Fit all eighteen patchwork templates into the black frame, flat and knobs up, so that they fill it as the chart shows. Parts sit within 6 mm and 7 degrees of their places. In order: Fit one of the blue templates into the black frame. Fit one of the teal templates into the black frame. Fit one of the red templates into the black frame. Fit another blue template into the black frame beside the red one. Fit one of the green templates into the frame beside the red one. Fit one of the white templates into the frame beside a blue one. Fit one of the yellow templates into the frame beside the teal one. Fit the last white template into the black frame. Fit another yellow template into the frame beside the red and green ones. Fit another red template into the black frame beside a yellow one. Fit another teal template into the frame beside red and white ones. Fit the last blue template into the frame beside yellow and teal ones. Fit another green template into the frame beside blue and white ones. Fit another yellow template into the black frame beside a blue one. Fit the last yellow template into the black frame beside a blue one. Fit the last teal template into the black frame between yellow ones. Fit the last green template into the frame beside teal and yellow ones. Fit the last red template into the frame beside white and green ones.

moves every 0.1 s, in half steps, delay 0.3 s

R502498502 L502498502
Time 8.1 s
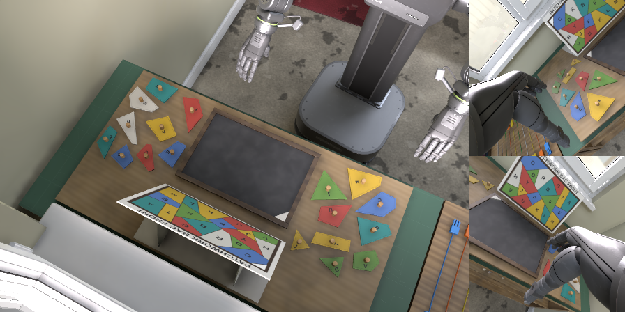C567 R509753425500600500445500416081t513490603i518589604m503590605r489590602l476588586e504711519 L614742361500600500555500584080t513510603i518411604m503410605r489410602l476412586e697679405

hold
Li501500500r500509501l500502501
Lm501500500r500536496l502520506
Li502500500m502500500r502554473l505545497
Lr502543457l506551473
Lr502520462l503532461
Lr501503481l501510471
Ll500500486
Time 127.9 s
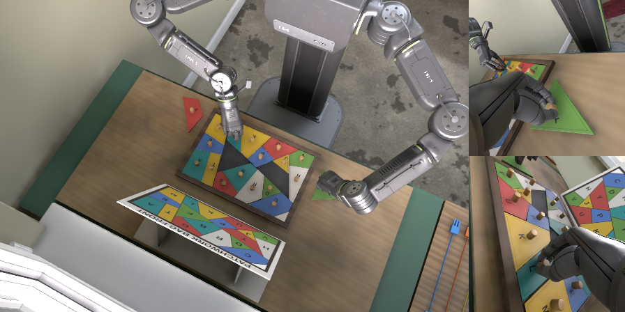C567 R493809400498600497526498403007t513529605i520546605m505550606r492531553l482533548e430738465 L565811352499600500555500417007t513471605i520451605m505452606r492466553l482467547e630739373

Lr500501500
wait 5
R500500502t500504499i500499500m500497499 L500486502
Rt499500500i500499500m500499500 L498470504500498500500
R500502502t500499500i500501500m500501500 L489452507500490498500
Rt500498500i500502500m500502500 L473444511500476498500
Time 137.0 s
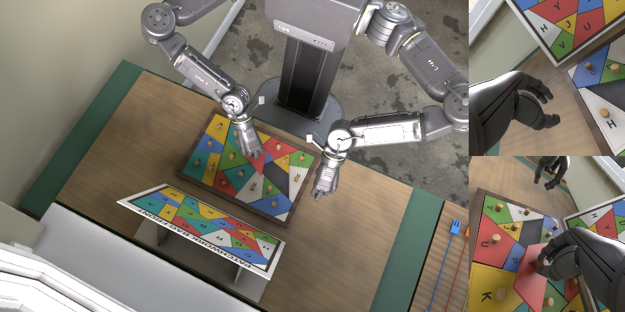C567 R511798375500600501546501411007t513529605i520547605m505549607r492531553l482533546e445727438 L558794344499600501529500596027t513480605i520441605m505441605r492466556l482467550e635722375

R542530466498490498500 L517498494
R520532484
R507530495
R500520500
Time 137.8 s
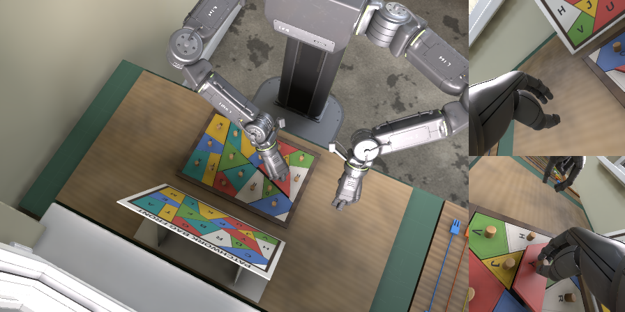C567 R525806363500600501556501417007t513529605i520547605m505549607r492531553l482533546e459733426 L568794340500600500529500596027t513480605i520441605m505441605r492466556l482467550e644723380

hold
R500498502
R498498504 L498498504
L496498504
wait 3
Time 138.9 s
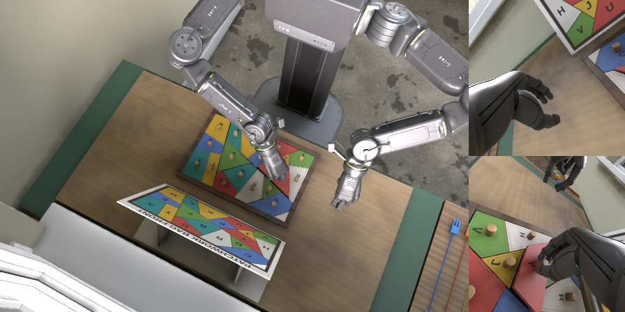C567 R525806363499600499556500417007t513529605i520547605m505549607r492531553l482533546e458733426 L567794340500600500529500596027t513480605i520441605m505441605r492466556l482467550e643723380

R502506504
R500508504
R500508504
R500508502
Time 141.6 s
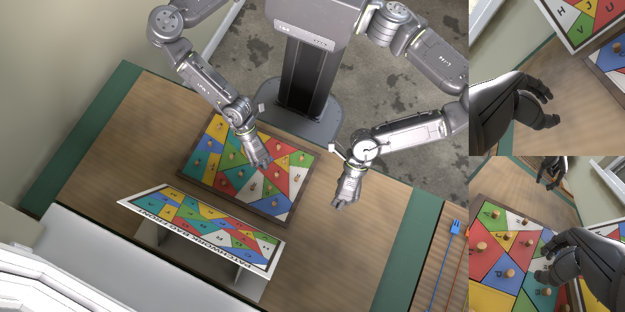C567 R504795373499600499557499418027t512520604i520559605m506559605r492533555l482533550e441721444 L567794340500600500529500596027t513480605i520441605m505441605r492466556l482467550e643723380

R350500576e451506630
R350500576e461516631
R350500576e471524628
R350500578e482524617
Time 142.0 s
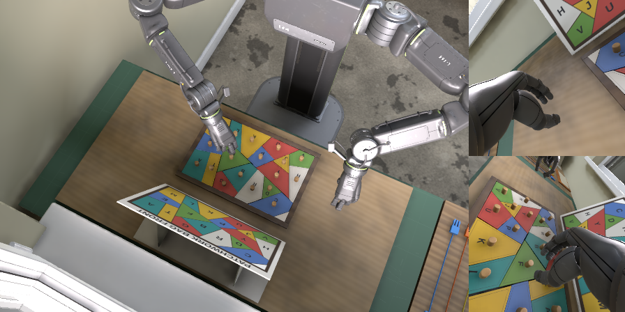C567 R480794385500600499557499418026t512520604i520559605m506559605r492533555l482533550e430721466 L567794340500600500529500596027t513480605i520441605m505441605r492466556l482467550e643723380

R358502572
R373500566
R403500551
R432500536
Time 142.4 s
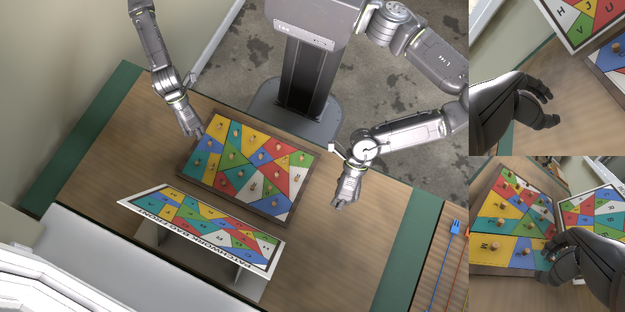C567 R458794396500600499557499418026t512520604i520559605m506559605r492533555l482533550e426724482 L567794340500600500529500596027t513480605i520441605m505441605r492466556l482467550e643723380

R464500521
R483500510
hold
hold
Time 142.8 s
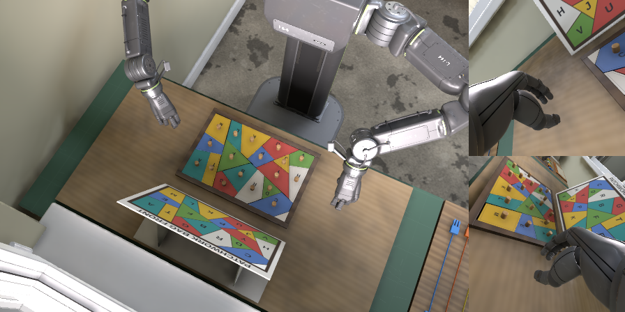C567 R439794406500600499558499418026t512520604i520559605m506559605r492533555l482533550e426727494 L567794340500600500529500596027t513480605i520441605m505441605r492466556l482467550e643723380

hold
hold
hold
hold
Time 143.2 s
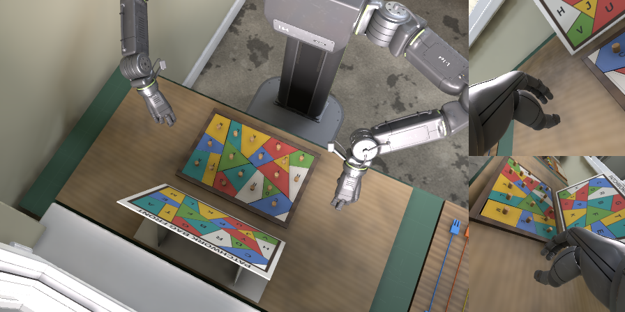C567 R438794407500600500558500418026t512520604i520559605m506559605r492533555l482533550e426727494 L567794340500600500529500596027t513480605i520441605m505441605r492466556l482467550e643723380

hold
hold
hold
hold
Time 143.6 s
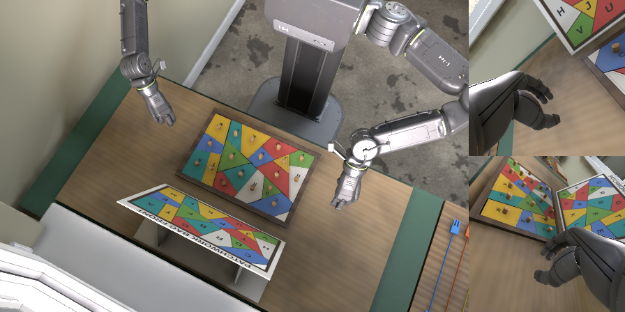C567 R438794407500600500558500418026t512520604i520559605m506559605r492533555l482533550e426727494 L567794340500600500529500596027t513480605i520441605m505441605r492466556l482467550e643723380

hold
hold
hold
hold
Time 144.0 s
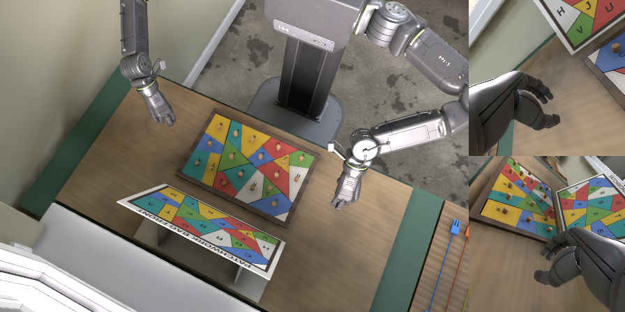C567 R438794407500600500558500418026t512520604i520559605m506559605r492533555l482533550e426727494 L567794340500600500529500596027t513480605i520441605m505441605r492466556l482467550e643723380

done
